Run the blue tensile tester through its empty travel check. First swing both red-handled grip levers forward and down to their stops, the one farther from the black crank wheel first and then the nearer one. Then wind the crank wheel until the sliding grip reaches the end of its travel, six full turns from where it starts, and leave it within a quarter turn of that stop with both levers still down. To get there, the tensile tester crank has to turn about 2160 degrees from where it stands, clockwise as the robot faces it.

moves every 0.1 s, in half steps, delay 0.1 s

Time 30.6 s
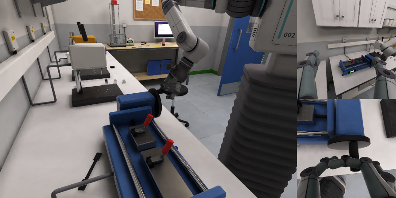C527 R522579422451587496462482591027t500472639i512479606m488554647e528473498 L639495315400507500500504600126t500575645i512426647m488426647e757547360

R500438500
R498456500
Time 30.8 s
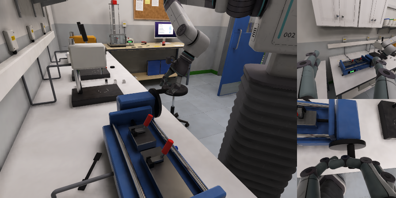C527 R522572422451587496462482591027t500472639i512479606m488554647e532471502 L639495315400507500500504600126t500575645i512426647m488426647e757547360

R498472500
R496474500
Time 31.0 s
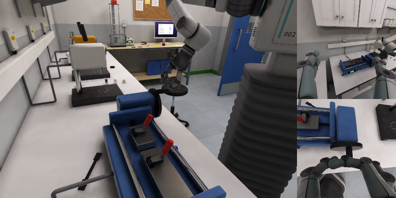C527 R521567422451587496462483591027t500472639i512479606m488554647e534470504 L639495316400507500500504600126t500575645i512426647m488426647e757547360

R498476498
R498476498e504478500
